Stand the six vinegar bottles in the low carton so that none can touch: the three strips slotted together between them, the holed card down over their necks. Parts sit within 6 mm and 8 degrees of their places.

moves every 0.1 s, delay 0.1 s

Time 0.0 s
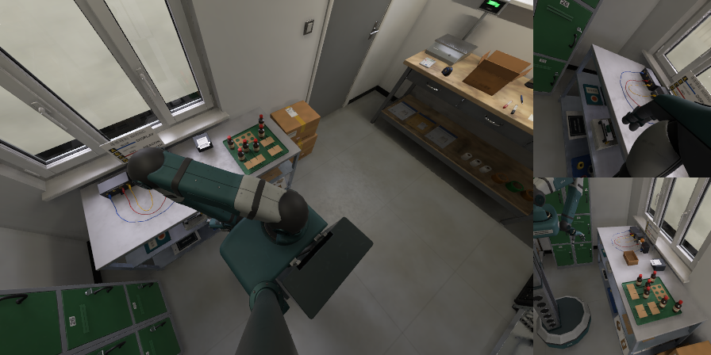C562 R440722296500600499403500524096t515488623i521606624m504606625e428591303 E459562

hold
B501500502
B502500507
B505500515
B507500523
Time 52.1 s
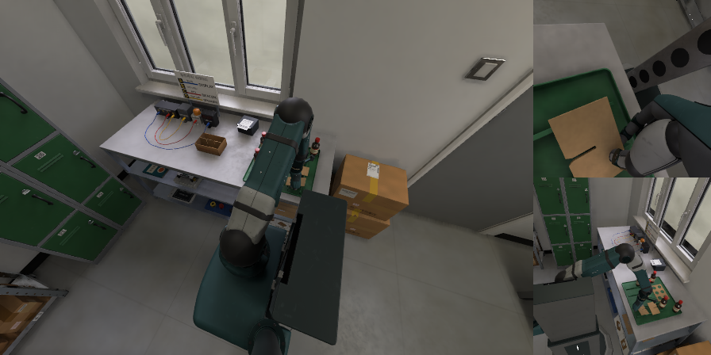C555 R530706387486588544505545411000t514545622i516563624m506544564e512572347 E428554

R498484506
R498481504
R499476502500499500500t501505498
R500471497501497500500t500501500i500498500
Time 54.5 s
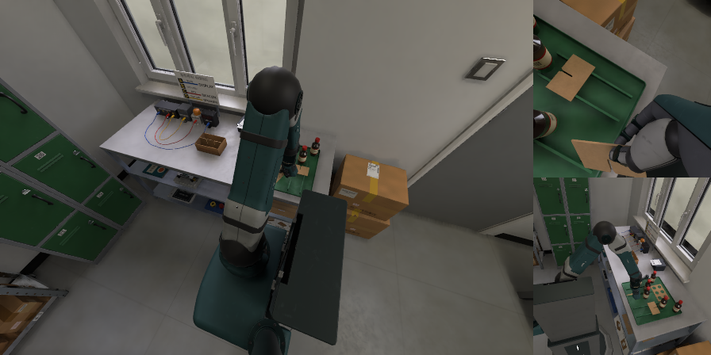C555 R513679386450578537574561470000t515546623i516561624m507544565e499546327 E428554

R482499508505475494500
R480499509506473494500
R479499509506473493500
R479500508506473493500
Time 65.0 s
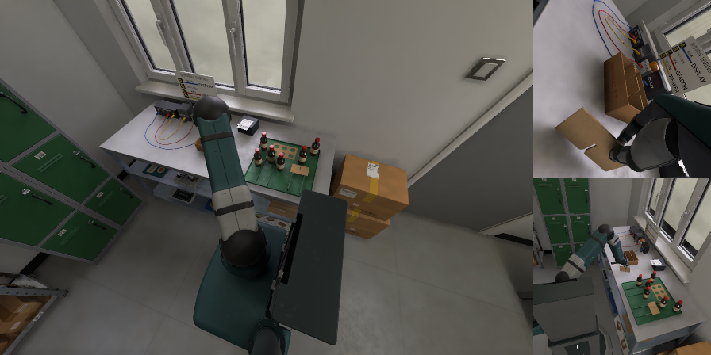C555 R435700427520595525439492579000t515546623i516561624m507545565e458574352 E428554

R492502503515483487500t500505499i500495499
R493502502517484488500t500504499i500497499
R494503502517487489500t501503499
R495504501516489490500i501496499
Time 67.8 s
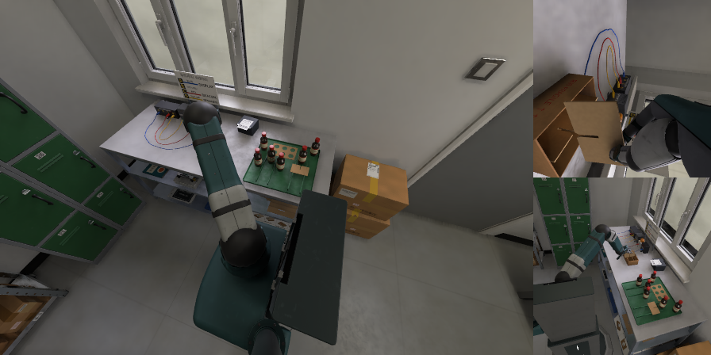C555 R413677455525561575408490539000t515546623i516560625m507545564e450579352 E428554

R467504535503497499500t501511496i501490497
R478511521502498500500t502512495i502488496
R489516507
R496512500
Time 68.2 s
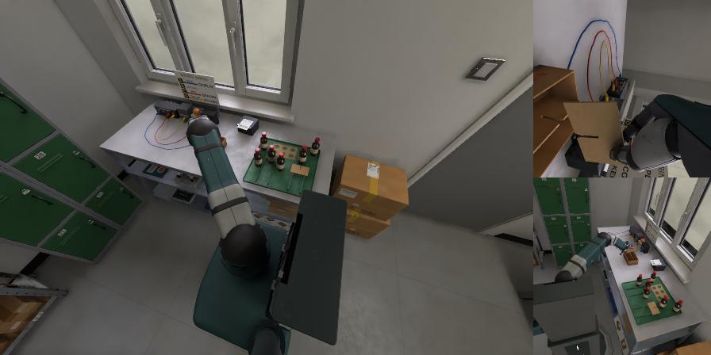C555 R399680470522558578407490534000t515547623i516560624m507545563e446598357 E428554

Rt501507497i501493497
Rt501503499i501496499
hold
R500501500
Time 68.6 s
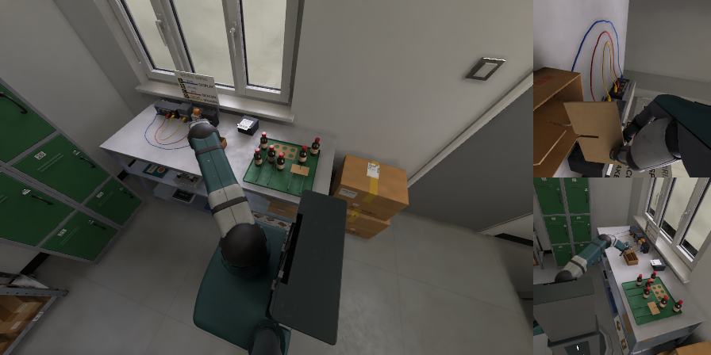C555 R399682470522558578406490534000t515547623i516560624m507545563e445599357 E428554

R500505501495503504500i500496499m500500501
R501508501491505507500
R501510501493504505500
R500509500
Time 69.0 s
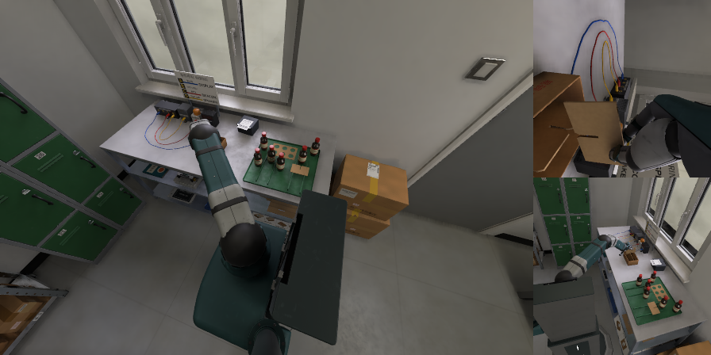C555 R399684471522564574408487538000t515546623i516560625m507545563e446600357 E428554

R499506497499500500500
R498502495
R499502498498501501500
R500503501496502502500
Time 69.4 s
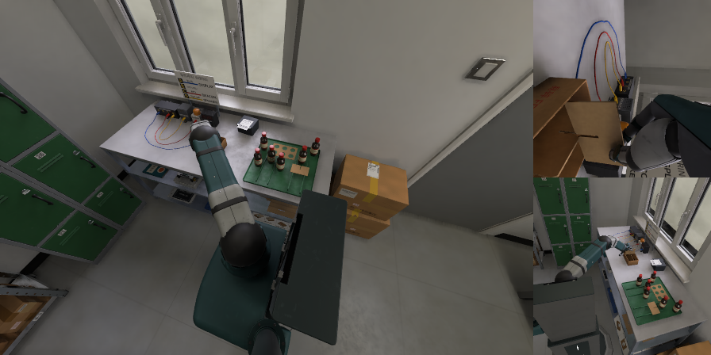C555 R399687470522566572409487539000t515546623i516560625m507545564e445601358 E428554

R501504503494503503500
R502505503494503503500
R502505503496503502500
R501505503497502501500
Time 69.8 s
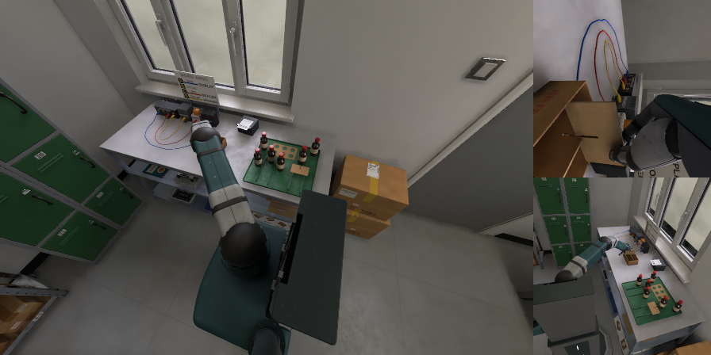C555 R399688470522572566411487544000t515546623i516560625m507545564e446604358 E428554

hold
hold
hold
hold
hold
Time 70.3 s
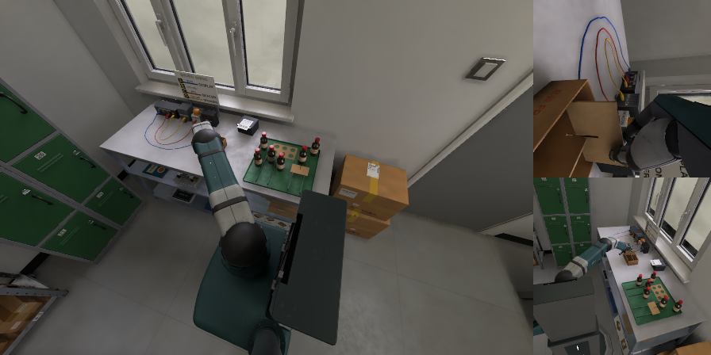C555 R399690471522574563412487546000t515546623i516560625m507545564e446606359 E428554

Rt500504499
hold
hold
hold
R500504500
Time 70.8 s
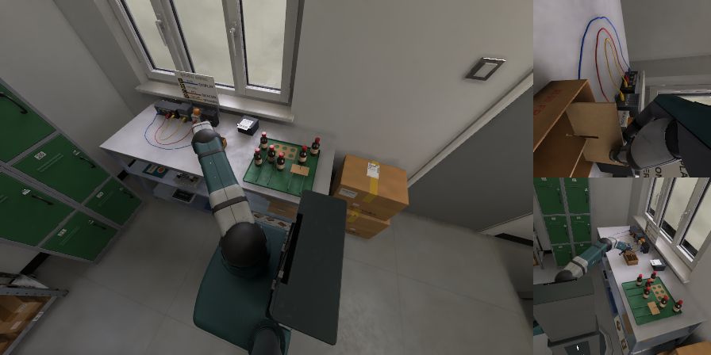C555 R399690471522574563412487546000t515546624i516561625m507545564e446606359 E428554

R500509500
R500510500
R500508500
R500508500
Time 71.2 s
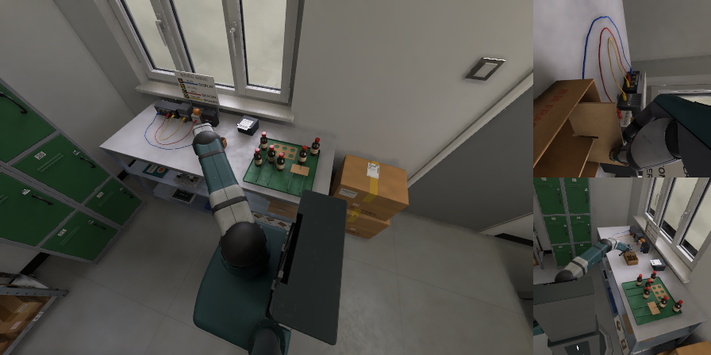C555 R399693471522574563412487546000t515546624i516561625m507545564e446608359 E428554

R500509500
R500510500
R500511500
R500510500
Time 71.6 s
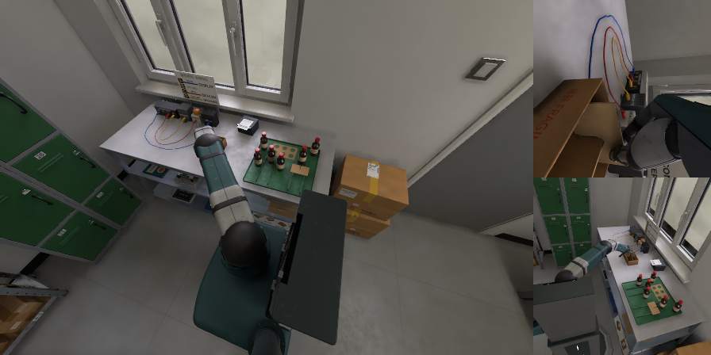C555 R399697471522574563412487546000t515546624i516561625m507545564e446612359 E428554

R500508499
hold
hold
hold
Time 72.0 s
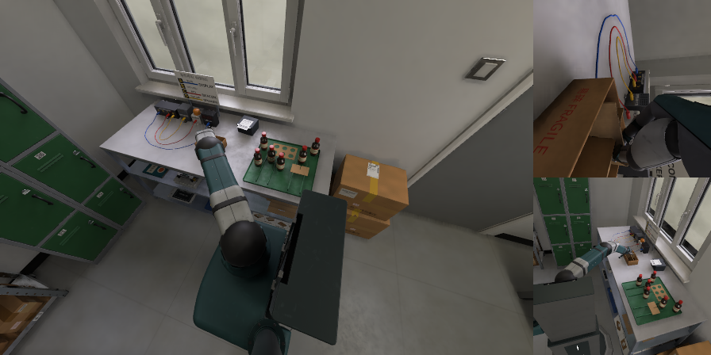C555 R399700471522574563412487546000t515546624i516561625m507545564e446615359 E428554

Rt500502499i501498499
R500498500t500501500i500499500
R500496500t500498500i500502500
R500493500t500496500i500504500
R500489500t500495500i500504500
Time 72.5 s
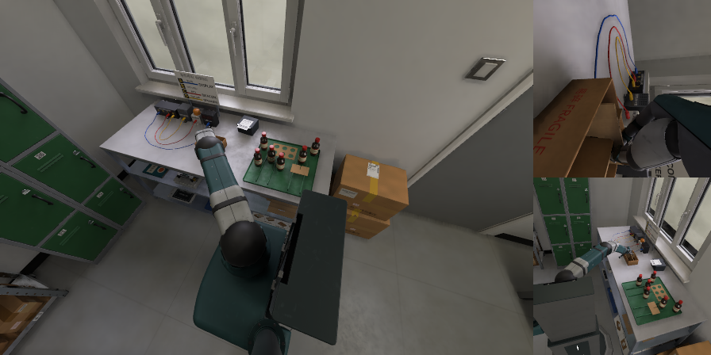C555 R399699471522574563412487546000t514545624i516562625m507545564e446614359 E428554

R500484500t500491500m500500502
R499476498t500490500i499499500m500499505
R498471495500500500500t501491500i500497500m499499507
R497468492500499500500m500498505
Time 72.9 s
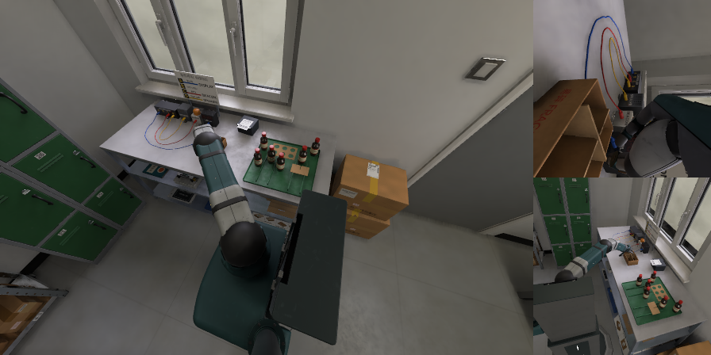C555 R399692471522574563412487546003t514537624i515565625m507544566e446607359 E428554

R497470489m500499504
R497477491m500500502
R498486494m500500502
R499494498500500500500m500501502
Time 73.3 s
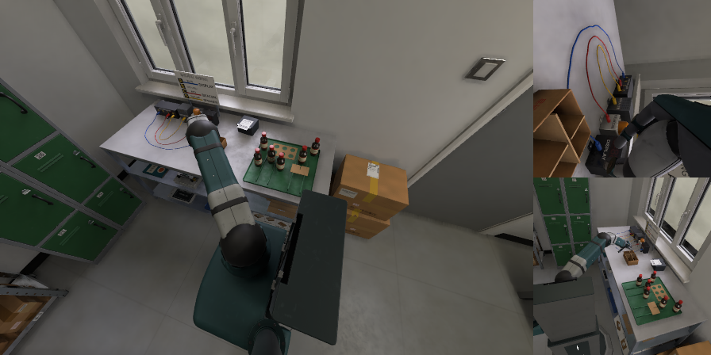C555 R398680467521574564411487544006t515532624i516563625m507542572e446594356 E428554

R500498500
hold
hold
hold
R508498494t500496501i499503501
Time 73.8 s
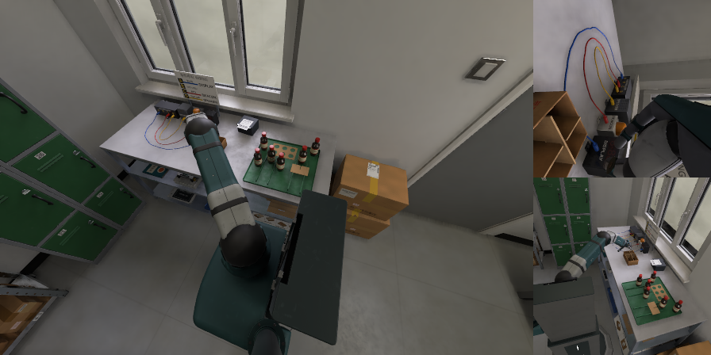C555 R398679466521574564411487544006t515532624i516562625m507543574e446593356 E428554

R518497486500501500500
R530495477500503500500
R539494470498505501500t500499500i500501500
R548493466495509505500
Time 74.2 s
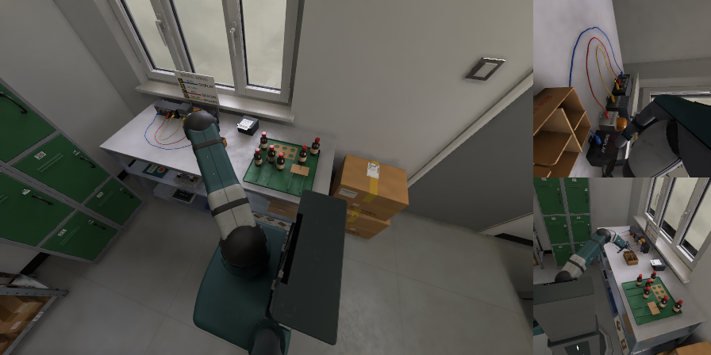C555 R405677461522574564412487546011t515528625i515565626m507543574e448585354 E428554

R553493464490514510500
R550495467485520516500
R545498472481524520500
R541500477480527521500
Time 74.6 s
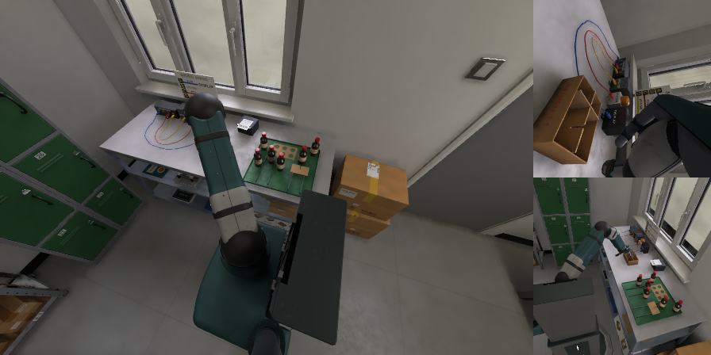C555 R424675446522584549425482564012t515528625i515565626m507543574e457569348 E428554

R539500479481529522500
R538500479482530521500
R537500479483530520500
R537501478484531519500
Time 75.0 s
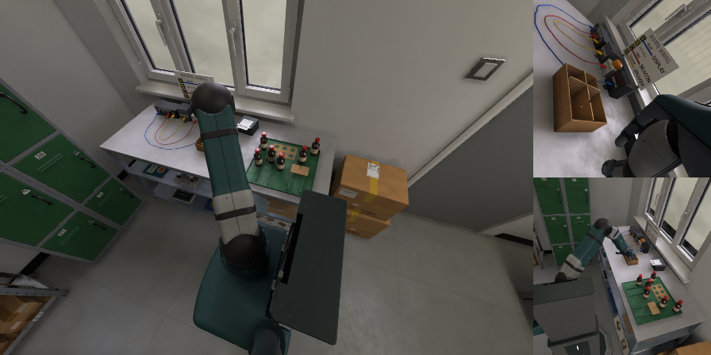C555 R440676435506598518463485592012t515528625i515565626m507543574e465561344 E428554

R537501478485532519500
R537501478485533518500
R537502478486533517500
R536502477487534516500
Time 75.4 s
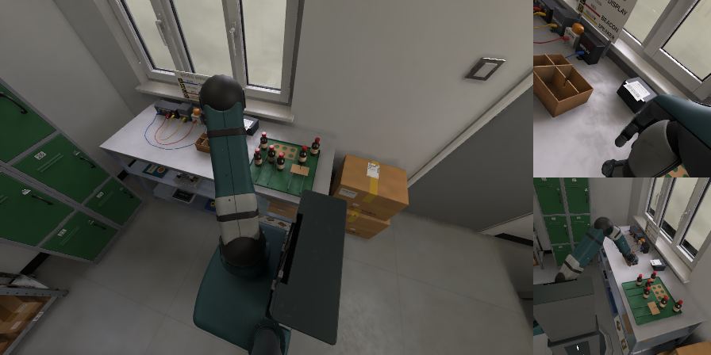C555 R454676424481598499511503599012t515528625i515565626m507543574e472556341 E428554

R536502476488534515500
R536502476488535514500
R536502477488535514500
R536503476489536513500
